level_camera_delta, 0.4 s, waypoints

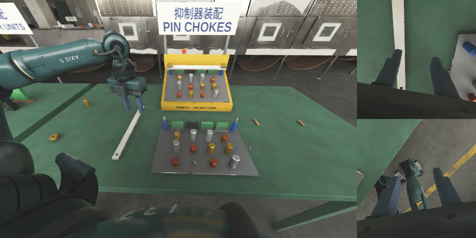R 425 164 74, 0 100 0, 77 0 -64, 50. L -167 263 374, 0 100 1, 97 1 -25, 44. Base. Head 23 40. Camera 1218, 0 64 77, 100 0 0

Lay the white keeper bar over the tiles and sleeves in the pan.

R500500500500500500500 L464527504500478501500 B500500500
